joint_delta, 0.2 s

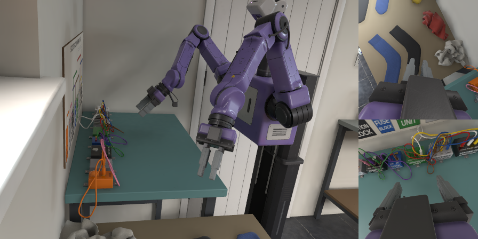R joints 154 40 24 134 -105 -53 115, 510 -215 957, 69 -5 -73, -8 -100 0, 94. L joints 162 -14 -27 124 16 -21 28, 466 445 993, 34 42 -84, 77 -64 -1, 20. Torso joints 686. Base. Camera 777 1058 1349, -32 -90 -31, -95 30 11

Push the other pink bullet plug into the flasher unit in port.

done
